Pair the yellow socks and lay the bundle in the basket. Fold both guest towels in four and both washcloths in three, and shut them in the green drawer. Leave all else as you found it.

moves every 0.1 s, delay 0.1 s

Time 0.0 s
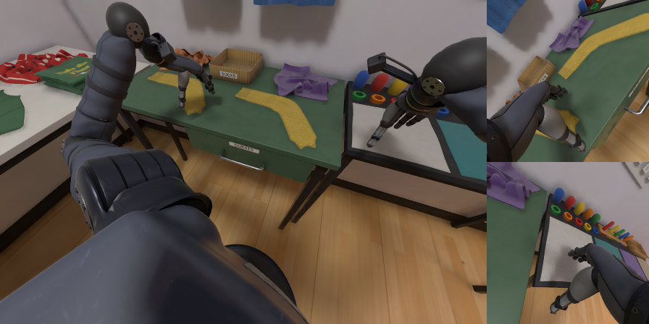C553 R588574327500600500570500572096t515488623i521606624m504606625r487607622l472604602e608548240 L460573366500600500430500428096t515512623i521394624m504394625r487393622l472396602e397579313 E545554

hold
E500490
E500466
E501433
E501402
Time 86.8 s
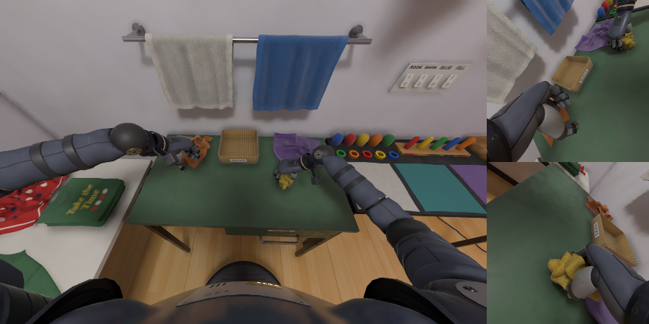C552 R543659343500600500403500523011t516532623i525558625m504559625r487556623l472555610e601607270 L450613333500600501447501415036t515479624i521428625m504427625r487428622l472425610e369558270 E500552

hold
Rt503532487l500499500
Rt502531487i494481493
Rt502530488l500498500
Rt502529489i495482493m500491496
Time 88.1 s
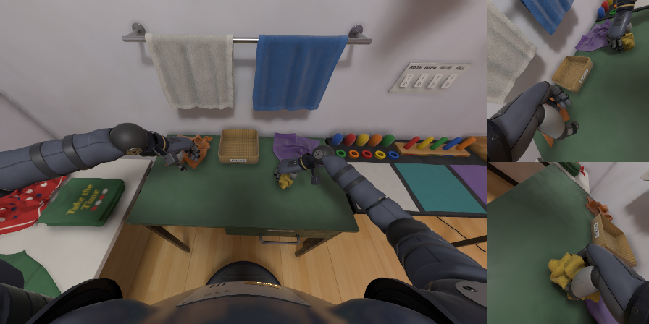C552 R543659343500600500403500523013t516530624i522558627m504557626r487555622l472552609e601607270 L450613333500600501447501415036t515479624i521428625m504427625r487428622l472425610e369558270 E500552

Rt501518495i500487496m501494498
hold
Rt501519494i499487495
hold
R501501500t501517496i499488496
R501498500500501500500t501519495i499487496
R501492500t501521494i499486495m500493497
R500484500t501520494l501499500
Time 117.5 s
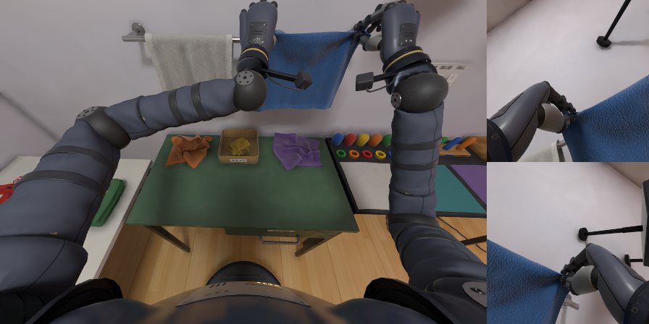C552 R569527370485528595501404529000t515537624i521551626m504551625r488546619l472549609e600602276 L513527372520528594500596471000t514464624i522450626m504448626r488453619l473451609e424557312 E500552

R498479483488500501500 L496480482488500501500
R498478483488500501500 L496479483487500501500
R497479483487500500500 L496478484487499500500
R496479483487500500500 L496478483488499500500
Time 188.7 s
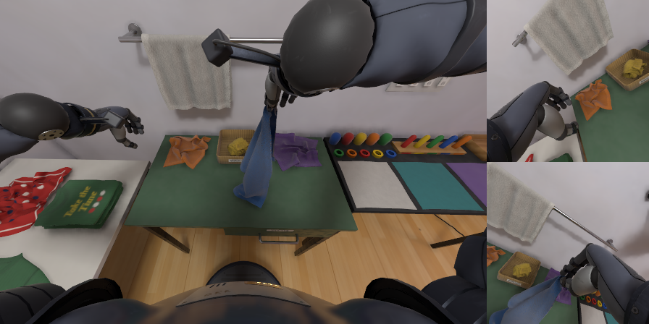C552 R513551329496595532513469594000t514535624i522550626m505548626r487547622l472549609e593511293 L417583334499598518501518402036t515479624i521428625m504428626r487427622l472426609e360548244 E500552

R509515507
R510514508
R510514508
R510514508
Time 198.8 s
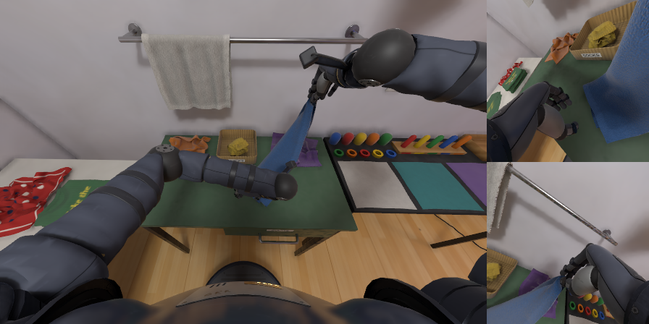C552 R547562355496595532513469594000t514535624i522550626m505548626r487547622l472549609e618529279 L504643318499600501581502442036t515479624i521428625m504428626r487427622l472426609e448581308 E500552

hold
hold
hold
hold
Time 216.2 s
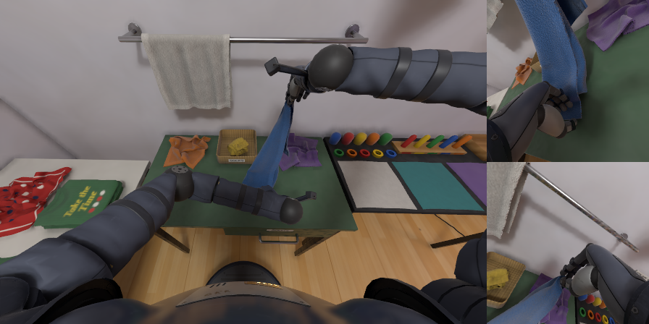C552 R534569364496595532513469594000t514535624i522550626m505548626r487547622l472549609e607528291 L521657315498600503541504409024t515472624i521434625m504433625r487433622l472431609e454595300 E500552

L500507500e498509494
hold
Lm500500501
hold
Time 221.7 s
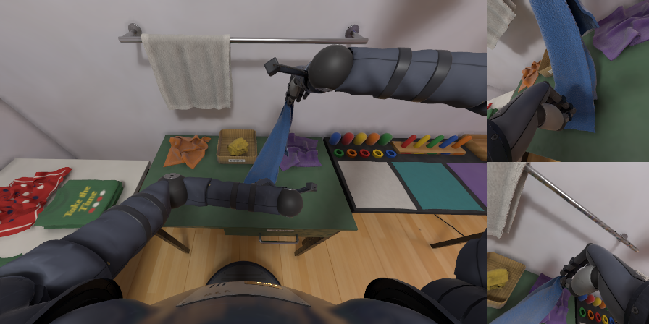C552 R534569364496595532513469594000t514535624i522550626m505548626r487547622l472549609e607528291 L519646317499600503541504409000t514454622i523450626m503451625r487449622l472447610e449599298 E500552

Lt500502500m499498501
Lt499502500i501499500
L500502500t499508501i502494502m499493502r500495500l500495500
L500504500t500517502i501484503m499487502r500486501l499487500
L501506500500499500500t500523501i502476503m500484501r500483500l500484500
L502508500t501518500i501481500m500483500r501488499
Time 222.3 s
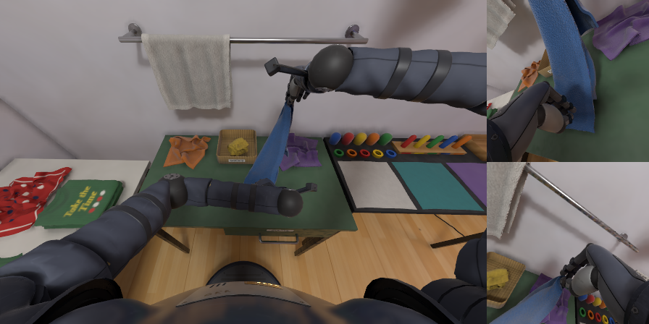C552 R534569364496595532513469594000t514535624i522550626m505548626r487547622l472549609e607528291 L519647317499600503541504409009t513466623i524443628m502441627r487440622l472439610e450599298 E500552

L502510499500499500500t501509500i500488498m501490498r500491499l501491500
L501510499500498500500i498493498m501495499r500495500l501494499
L501510500500498500500t501500501i498498498m501499499
L502509500i498500499m501500500
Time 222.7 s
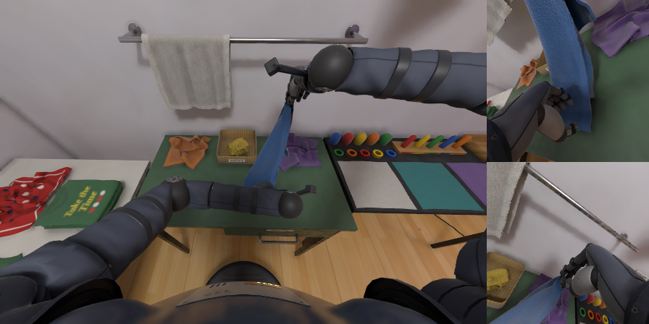C552 R534569364496595532513469594000t514535624i522550626m505548626r487547622l472549609e607528291 L519651317498600503543504410037t513479623i523427627m503428626r488429621l473427609e451601296 E500552

L502509500500499500500
L502509500500498500500i499501500
L501507500t501499501
L501505500m500501500
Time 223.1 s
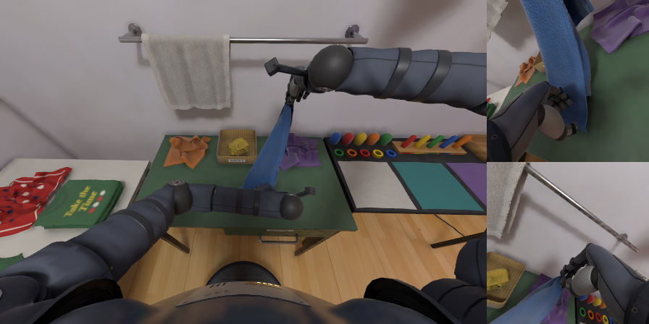C552 R534569364496595532513469594000t514535624i522550626m505548626r487547622l472549609e607528291 L520655317498600503545504411036t514479624i522428626m504428626r487428622l473426609e452603295 E500552

hold
hold
hold
hold
L499502500
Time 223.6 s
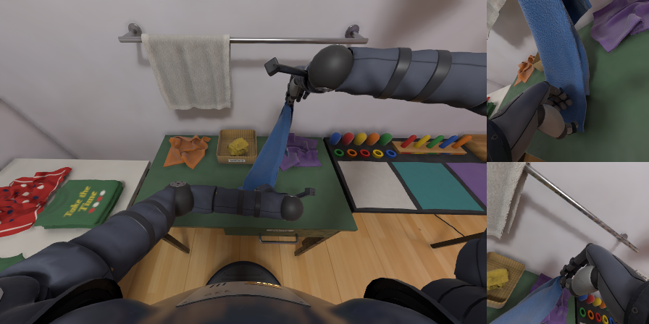C552 R534569364496595532513469594000t514535624i522550626m505548626r487547622l472549609e607528291 L520656317498600503545504411034t515478625i521428626m504429626r487428622l473426609e453603294 E500552

L499505500
L500507499
L500506499
L500506500e500507494
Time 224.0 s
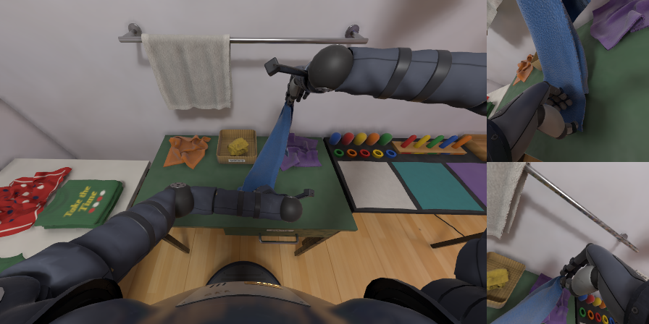C552 R534569364496595532513469594000t514535624i522550626m505548626r487547622l472549609e607528291 L520658317498600503545504411034t515478625i521428626m504429626r487428622l473426609e452604294 E500552

L500506500e500508493
L500504500e500505496
Lt501500500
Li500500499
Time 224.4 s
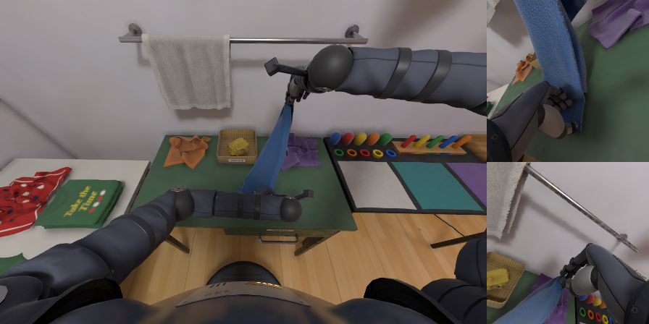C552 R534569364496595532513469594000t514535624i522550626m505548626r487547622l472549609e607528292 L521659317498600503545504411034t514478625i521428626m504429626r487428622l473426609e453606292 E500552

hold
Lm501499499
Lt501494500i500504500m500506500r500505500l500506500
Lm500505500
L499503500r500505500
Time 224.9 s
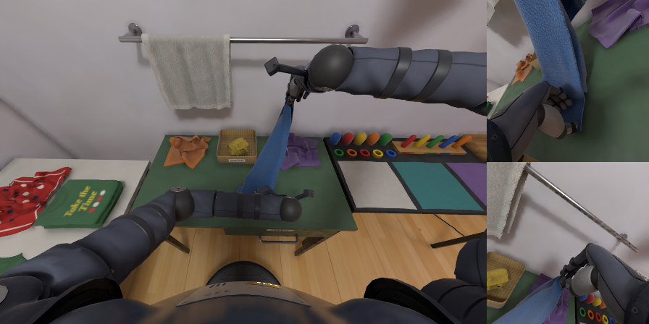C552 R534569364496595532513469594000t514535624i522550626m505548626r487547622l472549609e607528292 L521659317499600503545503411031t514477625i521430625m504431625r487431622l473429609e452606292 E500552

Lt501494500i500504500m500505500r500505500l500505500
Lt501494500i500504500m500505500r500505500
Lt501494500i500504500m500505500r500505500l500504500
Lt500493499i500504500m500505500r500505500l500504500
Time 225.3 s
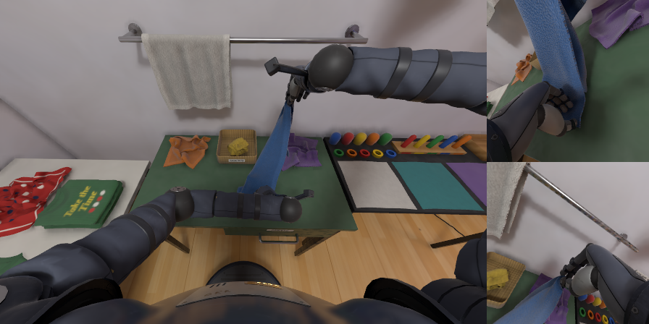C552 R534569364496595532513469594000t514535624i522550626m505548626r487547622l472549609e607528292 L521659317499600503545503411020t515471625i521435625m504437625r488437622l473435609e452606292 E500552

Lt500494499i500504500m500505500r500505500l500504500
Lt500494500i500504500m500505500r500505500l500504500
Li500505500m500505500r500505500l500504500
Lt500496500i500505500m500505500r500505500l500504500
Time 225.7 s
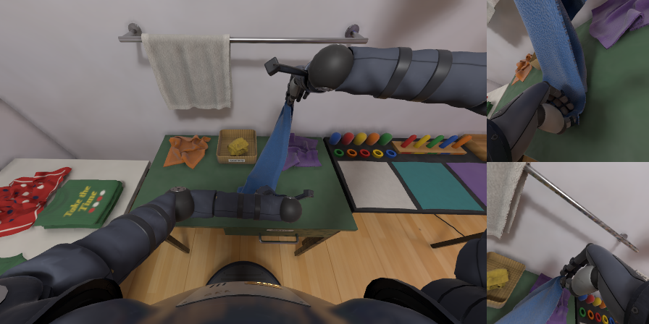C552 R534569364496595532513469594000t514535624i522550626m505548626r487547622l472549609e607528291 L521659317499600503545504411009t515465625i521440625m504443625r487443622l472440609e452606292 E500552

Lt500494500i500505500m500506500r500505500l500504500
Lt500493500i500505500m500506500r500505500l500504500
Lt501498499i500506500m500506499r500506500l500504500
Li500507500m500502499l500504500
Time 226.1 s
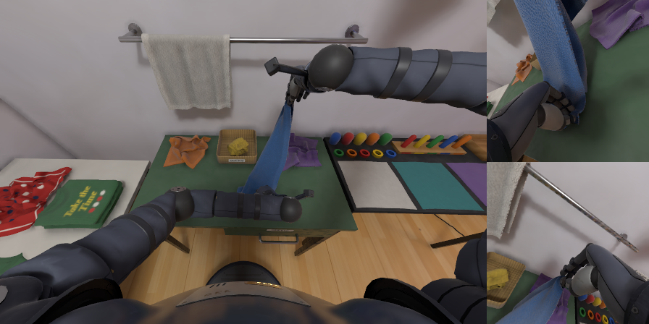C552 R534569364496595532513469594000t514535624i522550626m505548626r487547622l472549609e607528292 L521659317499600503545504411004t514464626i521444626m504447627r487449622l472445609e452606292 E500552

Li500508498l500505500
Lt501489497i499506498m501504498
Lt503475492i498510495m501507497
Lt505463484i498515492m501511495
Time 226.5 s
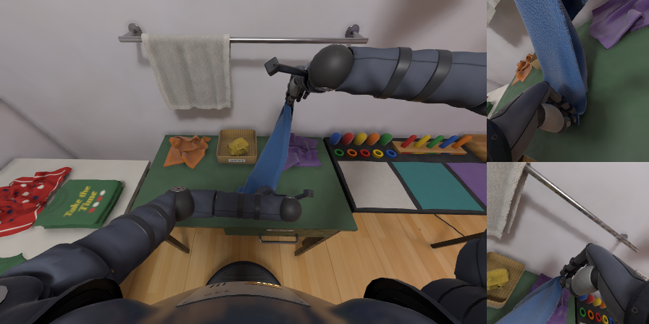C552 R534569364496595532513469594000t514535624i522550626m505548626r487547622l472549609e607528291 L521659317499600504545504411002t514466625i521450626m504448626r487453622l472450609e452606292 E500552

Lt506460481i498518491m501512494
Lt506461480i499520490
hold
hold
Lt505462481
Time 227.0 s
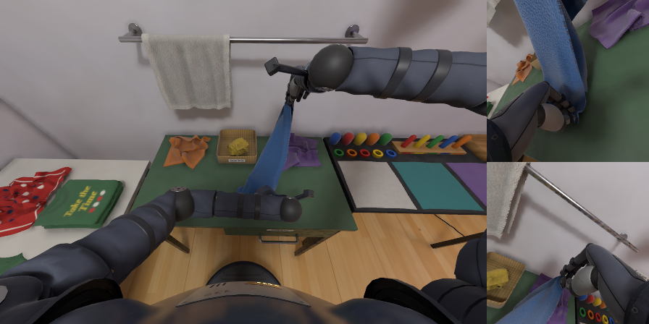C552 R534569364496595532513469594000t514535624i522550626m505548626r487547622l472549609e607528292 L521659317498600504545504411001t514463625i521447626m504447627r487453622l472451609e452606292 E500552

hold
hold
Lm500514493
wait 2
Lt506461481i498523490
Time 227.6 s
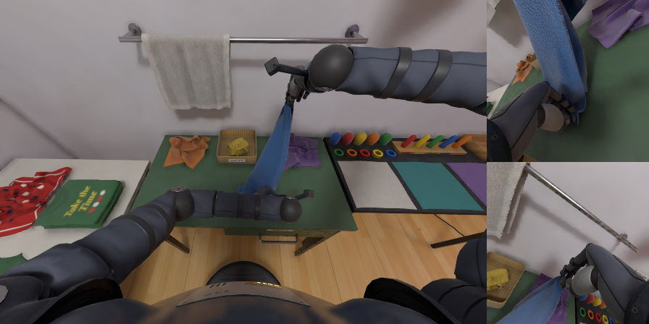C552 R534569364496595532513469594000t514535624i522550626m505548626r487547622l472549609e607528292 L521659317498600504545504411000t514463625i521447626m501448626r487453622l472451609e452606292 E500552

hold
hold
Lt506460480i498523489m504514493
hold
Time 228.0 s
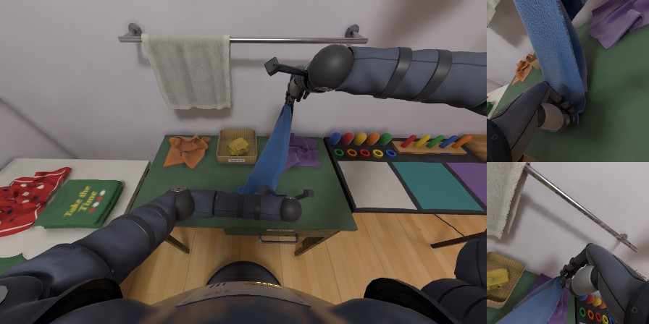C552 R534569364496595532513469594000t514535624i522550626m505548626r487547622l472549609e607528292 L521659317498600504545504411000t514463625i521447626m502448627r487453622l472451609e452606292 E500552

hold
L500504500500500500500
L500504500
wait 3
L499501500
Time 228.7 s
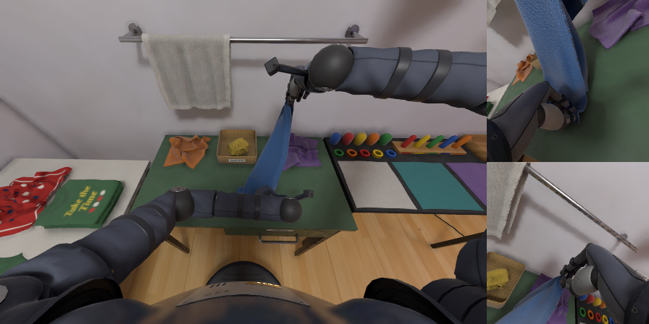C552 R534569364496595532513469594000t514535624i522550626m505548626r487547622l472549609e607528292 L521659317498600504545504411000t515462625i523447627m505447627r487453622l472451609e453606292 E500552

L499497500
L498492501
L497486502
L496484501
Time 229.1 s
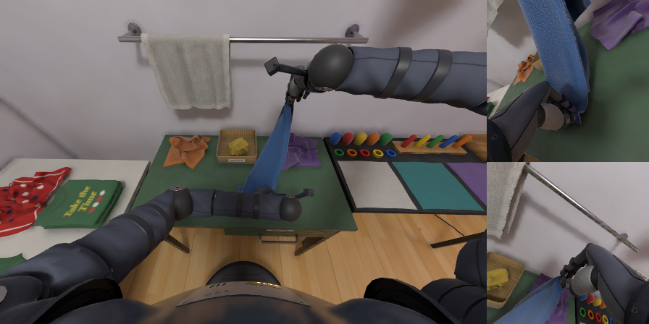C552 R534569364496595531513469594000t514535624i522550626m505548626r487547622l472549609e607528291 L520657317498600503545504411000t515462625i523447627m505447627r487453622l472451609e452606292 E500552

L496483501
L497483501
L497484502
L497485502e498492506
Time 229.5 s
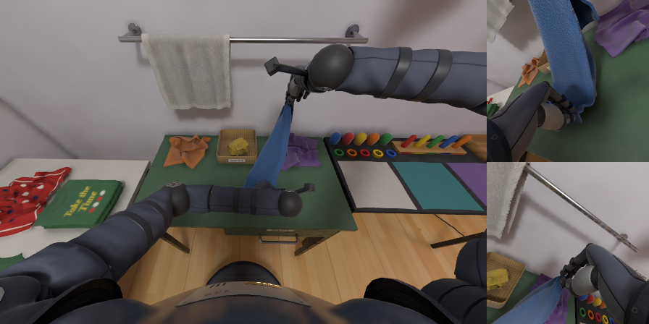C552 R534569364496595532513469594000t514535624i522550626m505548626r487547622l472549609e607528291 L518649318498600504545504411000t515462625i523447627m505447627r487453622l472451609e450604294 E500552

L497485501e498492507
L497488501e498493506
L498492500e499492506
L499496500
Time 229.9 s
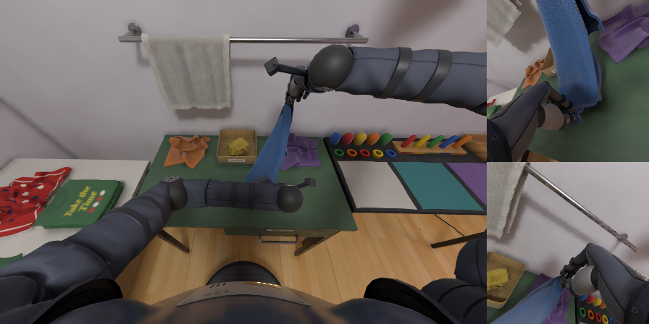C552 R534569364496595531513469594000t514535624i522550626m505548626r487547622l472549609e607528291 L517643319498600504545504411000t515462625i523447627m505447627r487453622l472451609e449601297 E500552

hold
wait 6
R501500500 L499499500
R503500499 L498497500500502500500
R505499498 L495494500500503500500
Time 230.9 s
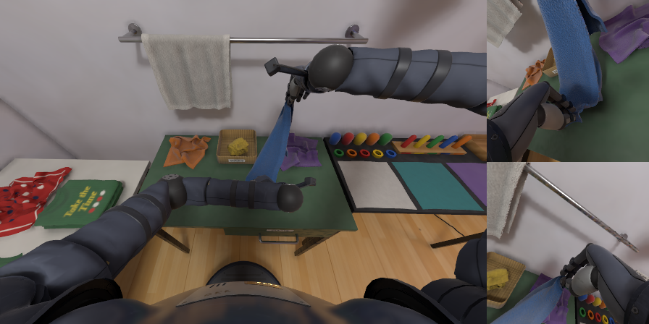C552 R534569364496595532513469594000t514535624i522550626m505548626r487547622l472549609e607528291 L517643319498600503545504411000t515462625i523447627m505447627r487453622l472451609e449599298 E500552

R507499498499500500500 L493492500500505500500
R510499497498499500500 L490489500500507500500
R512499496498499500500 L488486501500508500500
R515500495498499500500 L486483501500509500500
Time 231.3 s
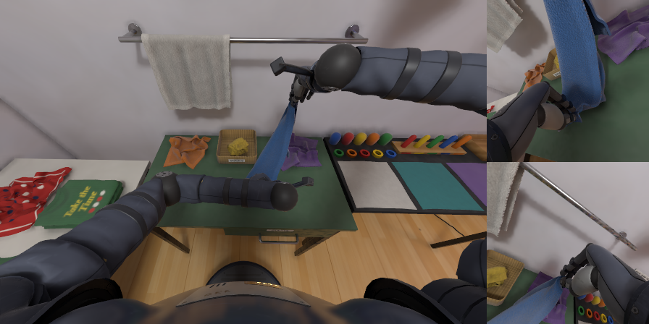C552 R537569363496595530513471595000t514535624i522550626m505548626r487547622l472549609e610529289 L514639319499600504538504408000t516462625i523447627m505447627r487453622l472451609e444598299 E500552

R517500494498499500500 L485480501500511500500
R519499492497500500500 L485479501500512500500e476484508
R519499491497500500500 L486478501500512500500e476482508
R520499491497499500500 L487478501499512500500
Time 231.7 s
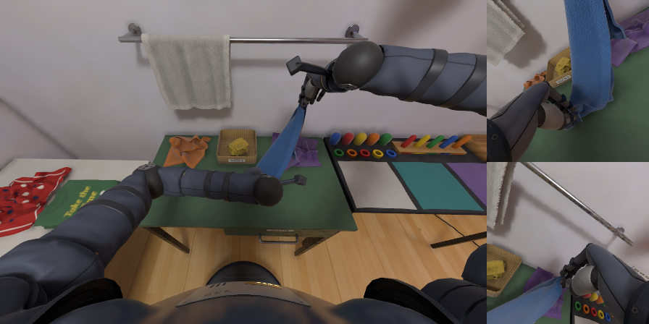C552 R545569361495596527512474596000t514535624i522550626m505548626r487547622l472549609e615530284 L507631319500600504523504403000t516462625i523447627m505447627r487453622l472451609e434592302 E500552

R520500491497499499500e513501483 L488478501499512501500
R519500491497499499500e513502483 L489478501500513500500
R520500490497499500500e513504482 L489477502500513500500
R520500489497499500500 L490477502500513500500
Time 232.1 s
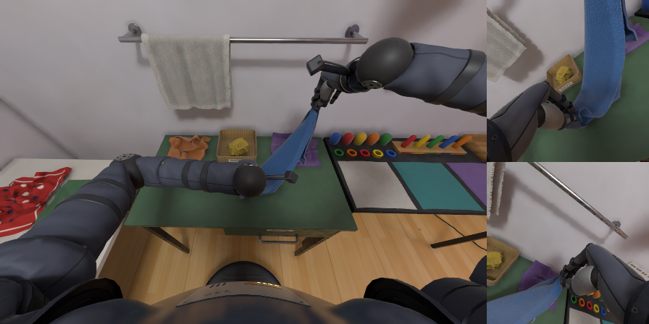C552 R554569357496597522510478597000t514535624i522550626m505548626r487547622l472549609e621531276 L502621320500600504504504400000t516462625i523447627m505447627r487453622l472451609e424585304 E500552

R521501488497498499500 L491477502500514500500
R521502487497498499500 L492476502500515500500
R522502487497498500500 L492476502500515500500
R522502486497498499500 L492476503500515500500
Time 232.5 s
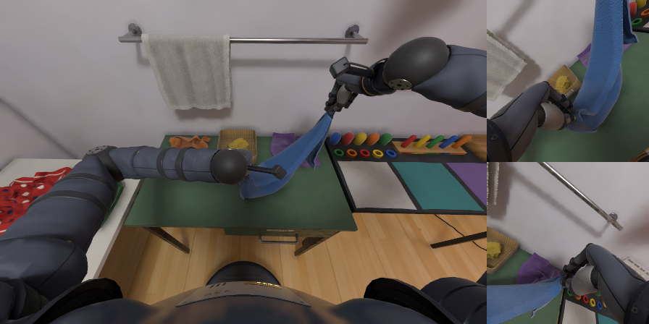C552 R563570351496598518508482598000t514535624i522550626m505548626r487547622l472549609e627534268 L498610321501600504482504402000t517462625i523447627m505448627r487453622l472451609e414578305 E500552

R522503485497498499500 L493475503500515500500
R521504484497498499500 L494476502499515500500e481481497
R520504483497498499500 L495477502499515500500
R520503483496498500500 L495477502500514500500
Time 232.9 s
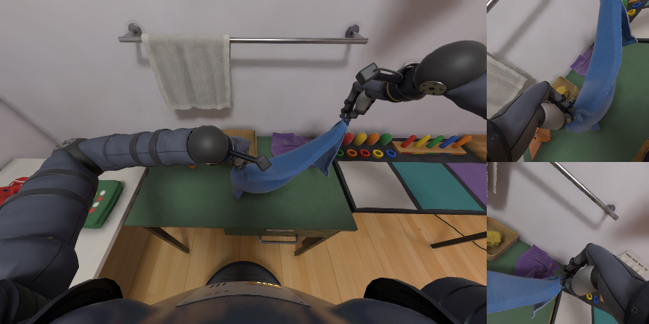C552 R573571344496599514505487599000t514535624i522550626m505548626r487547622l472549609e632539258 L495600322501600503460503408000t517462625i523447627m505448627r487453622l472451609e405570303 E500552

R519503484496498500500 L495478502500514500500
R517504484497499499500 L497480501500515500500
R516503483497499498500 L497481500500515500500
R515502483497499499500 L497481500500515500500
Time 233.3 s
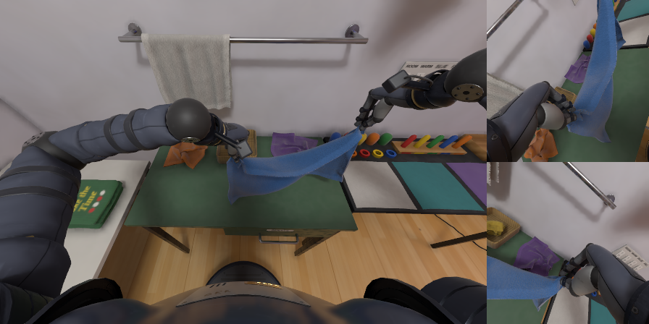C552 R581573337497600509502491600000t515535624i522550626m505548626r487547622l472549609e635543248 L493590323502600503440503420000t518462626i523446627m505448627r487453622l472451609e399564301 E500552

R514502483497500499500 L498482500500515499500
R514503482497500499500 L498483500500515500500
R513503483497500499500 L498484500500515500500
R511502484497500499500 L499487501500513500500
